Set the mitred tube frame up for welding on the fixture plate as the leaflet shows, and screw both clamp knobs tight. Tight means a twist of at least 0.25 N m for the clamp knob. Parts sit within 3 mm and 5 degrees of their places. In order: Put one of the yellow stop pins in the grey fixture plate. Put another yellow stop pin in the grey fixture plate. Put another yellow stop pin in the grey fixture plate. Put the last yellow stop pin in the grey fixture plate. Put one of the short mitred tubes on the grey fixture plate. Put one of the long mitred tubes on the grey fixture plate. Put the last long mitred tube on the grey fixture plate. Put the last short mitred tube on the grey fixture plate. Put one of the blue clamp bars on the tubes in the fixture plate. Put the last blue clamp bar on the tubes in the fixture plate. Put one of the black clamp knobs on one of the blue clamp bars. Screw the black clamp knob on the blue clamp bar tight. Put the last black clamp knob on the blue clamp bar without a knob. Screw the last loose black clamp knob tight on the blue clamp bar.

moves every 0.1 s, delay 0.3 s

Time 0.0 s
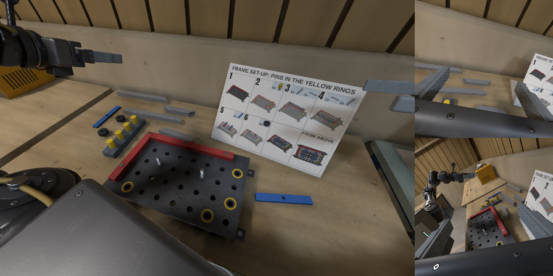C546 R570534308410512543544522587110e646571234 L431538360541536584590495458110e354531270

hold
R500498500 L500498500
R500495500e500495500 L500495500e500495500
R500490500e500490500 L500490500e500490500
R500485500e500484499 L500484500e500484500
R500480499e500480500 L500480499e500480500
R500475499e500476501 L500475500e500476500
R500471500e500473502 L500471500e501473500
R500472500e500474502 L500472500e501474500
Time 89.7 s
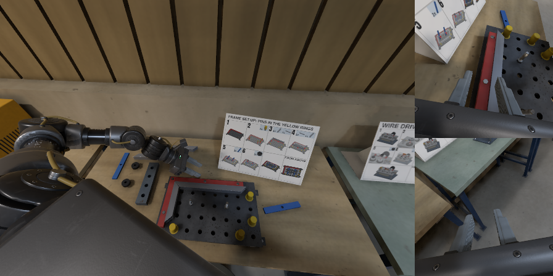C546 R656638196558561554568500427034e645544161 L490649345577563494493499400040e381581329

L456509535501499500500
L456509535501498499500
L455509535
L455508536
L457509535500499500500
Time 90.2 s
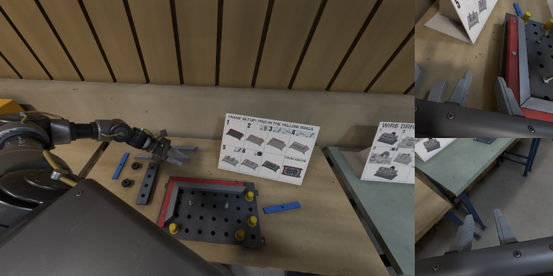C546 R656638196558561554569500427034e644544161 L465653364578562496495500400040e375574326

L459514534
L463519530500499500500
L475522521
L486522511500499500500
L495516504
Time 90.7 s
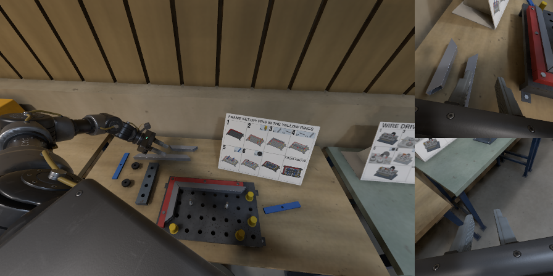C546 R656638196558561554569500427034e644544161 L443659381579561497496500400040e380578329

hold
hold
hold
hold
L500510500
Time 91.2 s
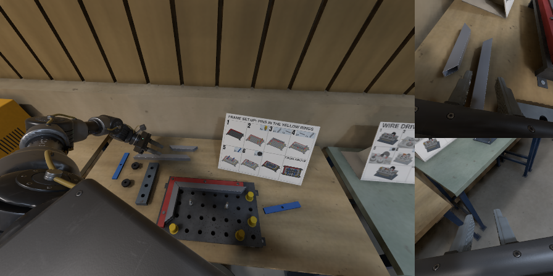C546 R656638196558561554568500427034e644544161 L438666386579561498497500400040e384582332

L500520500
L500526500
L500525500
L500522500
L500518500
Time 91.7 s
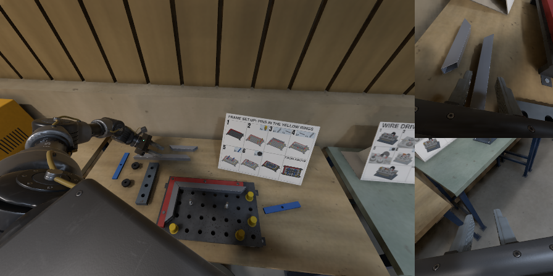C546 R656638196558561554568500427034e645544161 L438671386579561498497500400040e386585333

L500512500
hold
hold
hold
hold
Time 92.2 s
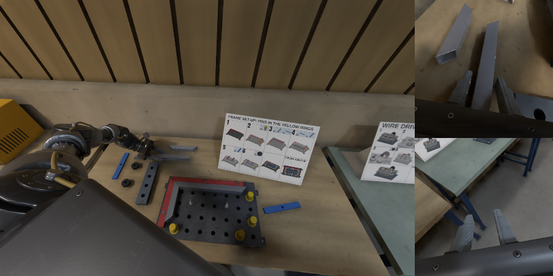C546 R656638196558561554568500427034e644544161 L438680386579561498497500400040e393592334

hold
L500500500500500500460
hold
hold
hold
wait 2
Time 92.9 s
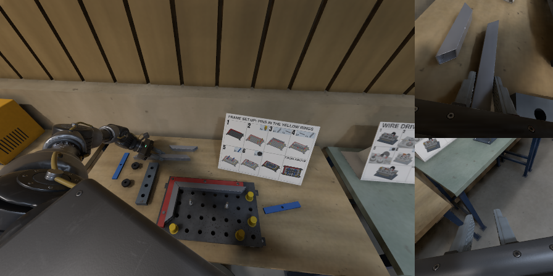C546 R656638196558561554568500427034e644544161 L438680386579561498497500400025e393592334

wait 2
L500486499
L500471499
L501456498
L504451494
L508449487
L514454480
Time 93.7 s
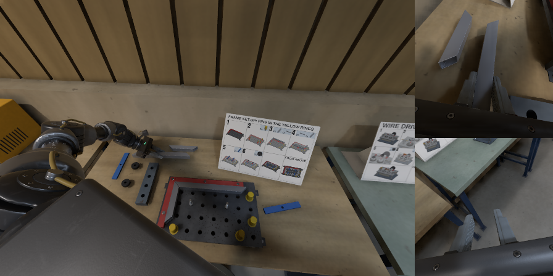C546 R656638195558561554568500427034e645544161 L438671385579562498498500400025e386585332

L520462471500501499500
L526470463
L530481457
L533489453500501499500
L534495451
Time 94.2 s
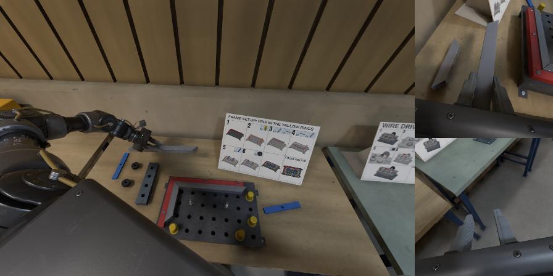C546 R656638196558561554568500427034e645544161 L444652376579562498497500400025e375572325

L533498452500502500500
L534499451
L534499451
L534499451499501499500
L533499452
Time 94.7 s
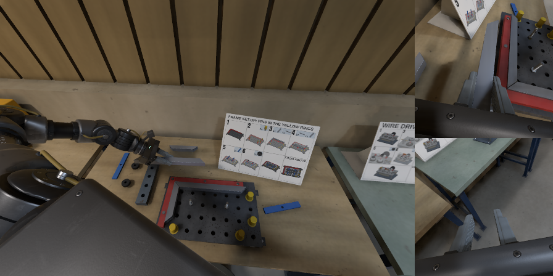C546 R656638196558561554568500427034e644544161 L462648351578562497496500400025e369566320

L534499452500502499500e507516505
L534499452e510521506
L534499452e512525507
L533499451499501500500
L534499451
